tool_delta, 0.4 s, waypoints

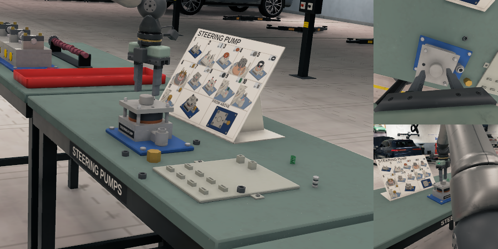R -83 329 1611, 0 100 0, 79 0 -62, 53. Base. Camera 460, 2 25 97, 100 -7 0

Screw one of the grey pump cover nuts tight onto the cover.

R500500490500500500500 B500500500
